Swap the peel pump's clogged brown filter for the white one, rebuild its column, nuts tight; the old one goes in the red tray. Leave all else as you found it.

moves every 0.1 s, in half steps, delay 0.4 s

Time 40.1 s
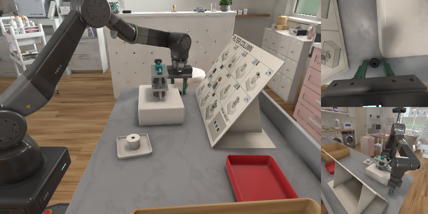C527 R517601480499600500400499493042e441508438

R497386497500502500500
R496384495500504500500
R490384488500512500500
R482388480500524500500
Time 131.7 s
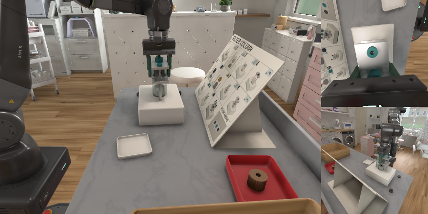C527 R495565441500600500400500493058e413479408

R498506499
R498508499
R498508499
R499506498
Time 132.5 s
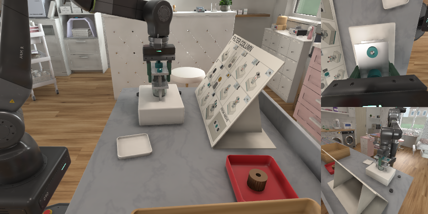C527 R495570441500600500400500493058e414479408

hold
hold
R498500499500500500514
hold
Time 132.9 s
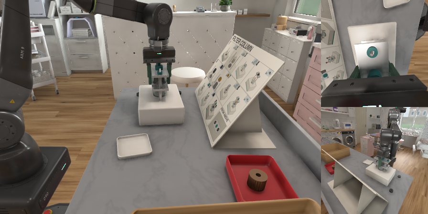C527 R495572441500600500400500493058e415480409

hold
hold
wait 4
R499474498
R499448498
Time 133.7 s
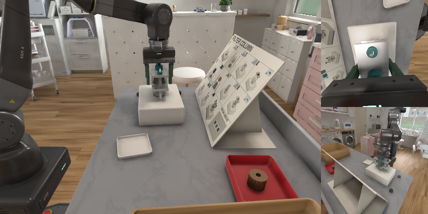C527 R495572441500600500400500493072e415480409

R498422499
R501408502
R509414516
R519436536
R535462567500500500500
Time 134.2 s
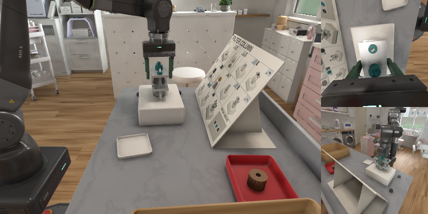C527 R495565441500600500400500493072e414479408

R550482590500500500472
R555506600500500500500
R555526600
R548552590
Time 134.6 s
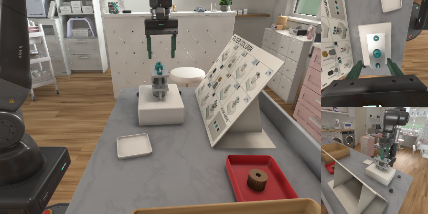C527 R499548447500600500400500493072e413479409

R541576573
R528598552
R515612531
R506614513
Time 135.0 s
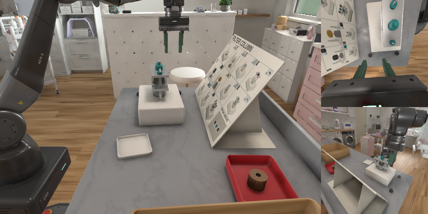C527 R511550469500600499400500493044e427490423

R501608504
R498586499
R498556499
R498526499
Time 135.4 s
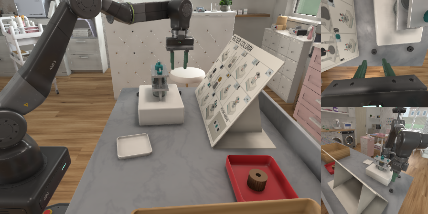C527 R516573479500600499400500493044e436501434

hold
hold
hold
R499518496
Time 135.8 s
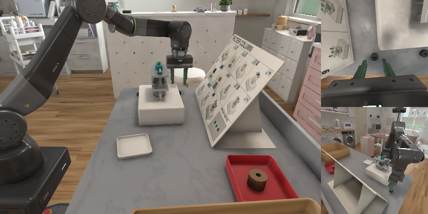C527 R516590480500600500400500493044e439504436

R499538496
R499544498
R498538499
R498522499
hold
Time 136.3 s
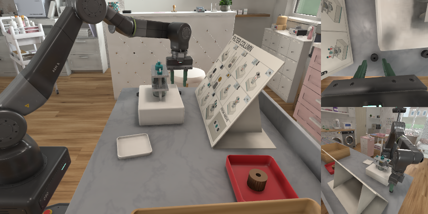C527 R516593480500600500400500493044e440506437

hold
R498498499500500500460
R498498499500500500460
R499498498500500500460
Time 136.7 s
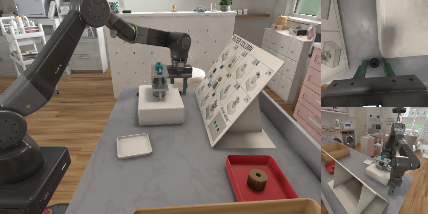C527 R516600480500600500400500493044e441507438

hold
R498498499502500499467
R498498499
hold
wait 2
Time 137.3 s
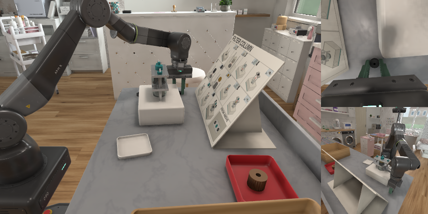C527 R517600480500600500400500493026e441508438

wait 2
R498474499
R498446499
R498414499
R499392498
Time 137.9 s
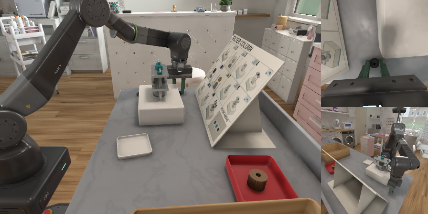C527 R516600480500600500400500493026e441507438

R499380496
R495380491498502501500
R489384478498506501500
R484388461500510500500
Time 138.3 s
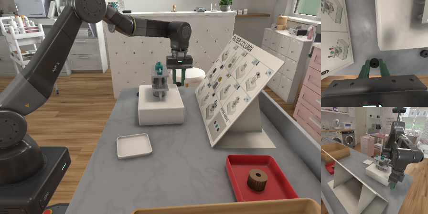C527 R516586480500600501400500493026e439504436

R475404437500516500500
R465426417500522500500
R458452402500528500500
R455472392500530500500
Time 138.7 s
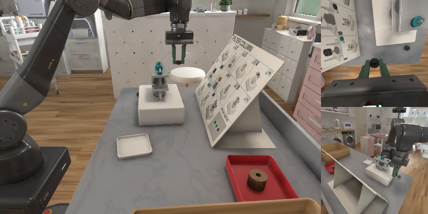C527 R515561477500600500400500496026e435499432

R454488387500530500500
R454496387498530501500
R458504396498530501500
R464510413500526500500
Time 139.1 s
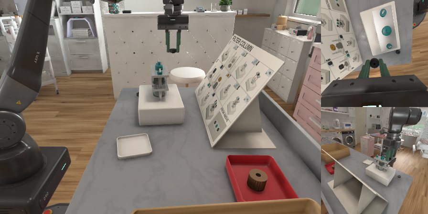C527 R508547457500600500401500515026e425487419

R475520443500516500500
R487528470498506501500
R495520489498502501500
hold
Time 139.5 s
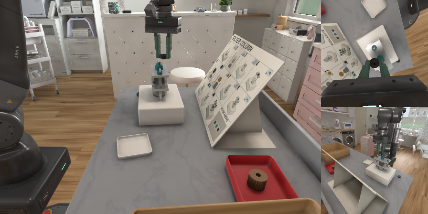C527 R498547434500600500407500537026e412478405

hold
hold
hold
R499502498
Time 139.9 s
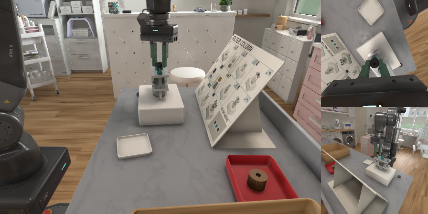C527 R496551428500600500409500542026e409476401

R499508498
R500510500
R498508501
R498510499
R498508499
hold
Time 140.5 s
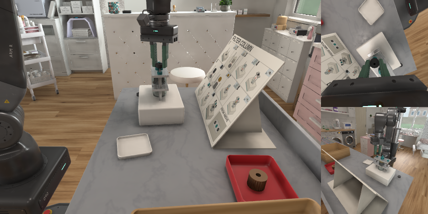C527 R496552428500600500409500542026e409476401

R499500498
hold
hold
R499500498500550500500
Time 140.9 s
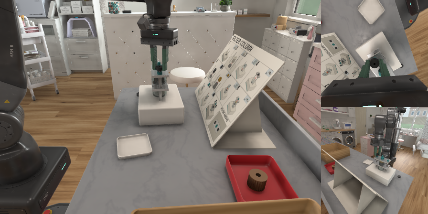C527 R496554428500600500409500542026e409476402

R499502498500600500500
R499502498499614498500
R499502498500616500500
R499502498500618500500
R499502498499618498500
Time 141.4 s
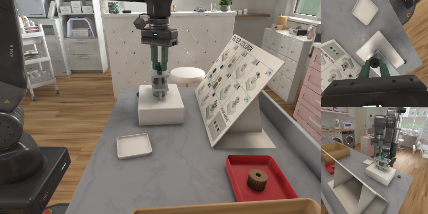C527 R496554428500600500423500564026e410476402

R499502498499616498500
R499502498500616500500
R499502498500618500500
R499502496500618500500
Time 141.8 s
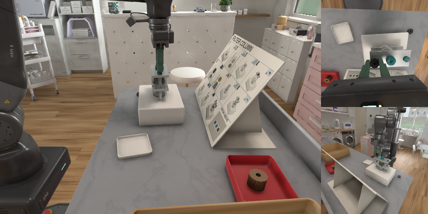C527 R496554428500600500501500600026e410476402

R499502496500616500500
R499502496498616501500
R499502498498616501500
R499502498500618500500
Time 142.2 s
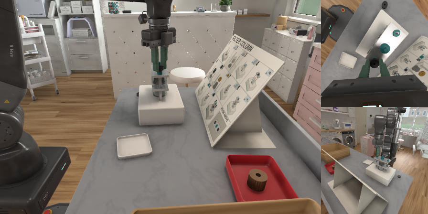C527 R496554428500600500579500561026e410476402

R499502498500618500500
R499502496500608500511
R499502496500566500500
R499502498498524501500
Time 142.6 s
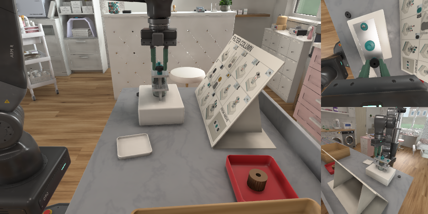C527 R496554428500600500597500477026e410476402

hold
R498498499
hold
R498498499502492499500
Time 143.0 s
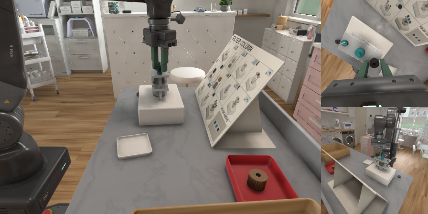C527 R496555428500600500565500424037e410476401

R498498499502450499500
R498498499500406500500
R498498499500386500500
R498500501500384500500
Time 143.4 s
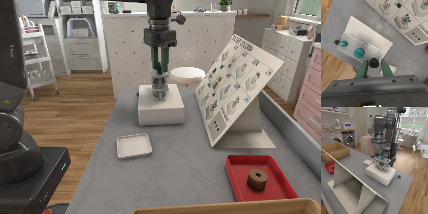C527 R496555428500600500565500424037e410476402

R499500498500384500500
R499498498500382500500
R498498499500382500500
R498498499500384500500
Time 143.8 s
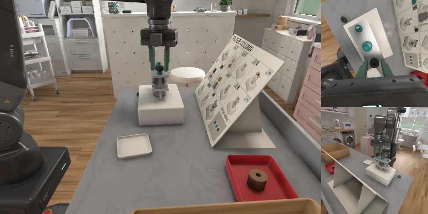C527 R496555428500600500599500484037e410476402

R498498499500384500500
R499498498500384500500
R499500498501384502500
R499500498501384502500
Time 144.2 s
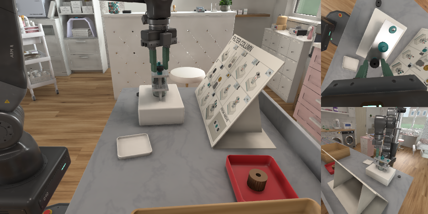C527 R496555428500600500574500568037e410476402

R498498501500384500500
R498498499500384500500
R498498499500382500500
R498500499500382500500
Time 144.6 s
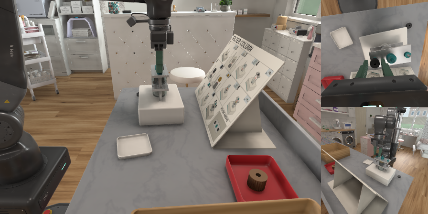C527 R496555428500600500493500600037e410476402

R498500499500384500500
R498498499500384500500
R499498498500384500500
R499498498500384500500
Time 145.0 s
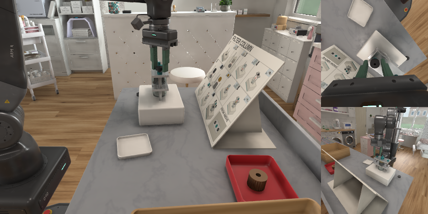C527 R496555428500600500418500557037e410476402

R498498499500384500500
R498498501500384500500
R498500501502384499500
R498500499500384500500
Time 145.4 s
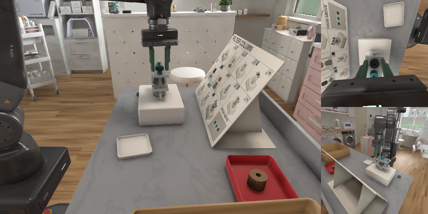C527 R496555428500600500404500471037e410476402

R497498497500384500500
R499498498500390500463
R499498498500432500500
hold
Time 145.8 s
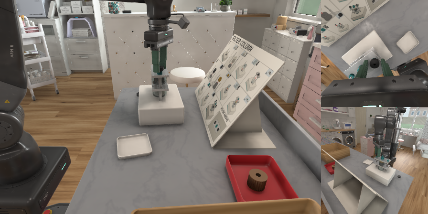C527 R496555428500600500462500407037e410476402

hold
R499498498500500500500
hold
hold
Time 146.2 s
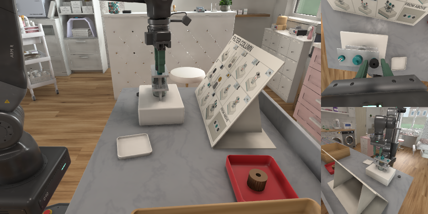C527 R496555428500600500525500403028e410476402

hold
R499498498500550500500
R499498498500600500500
R499498498500616500500
R499498498500616500500
R499498498499616498500
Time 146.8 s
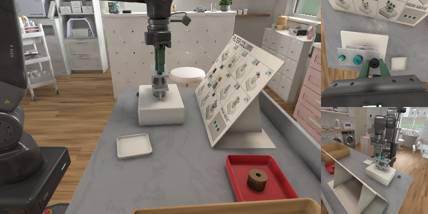C527 R496555428500600500510500400027e410476402

R499498498499618498500
R499498498500618500500
R499498498500616500500
R499498498499616498500
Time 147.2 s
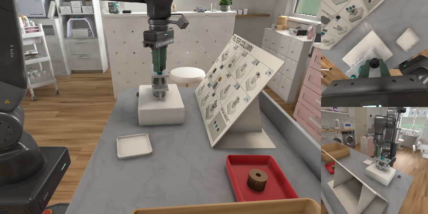C527 R496555428500600500437500422027e410476402

R499498498499616498500
R499498498500616500500
R499498498500616500500
R499498498498618499500
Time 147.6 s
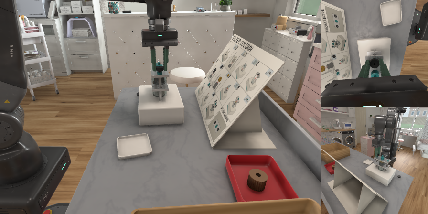C527 R496555428500600500400500501027e410476402

R499498498498618499500
R499498498499616498500
R499498498499616498500
R499498496500616500500
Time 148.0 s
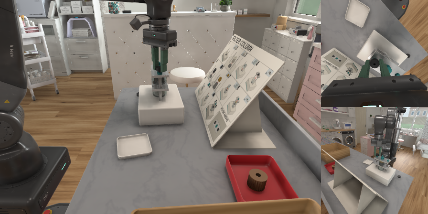C527 R496555428500600500438500579027e410476402

R499498496498616501500
R499498498498616501500
R499498498498618501500
R499498498498618501500
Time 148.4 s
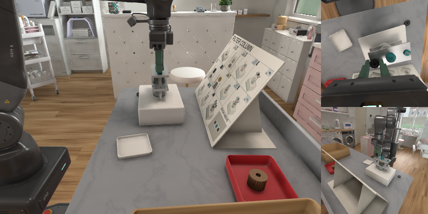C527 R496555428500600500523500597027e410476402

R499498498498616501500
R499498498498616501500
R499500498498616501500
R499498498500616500500
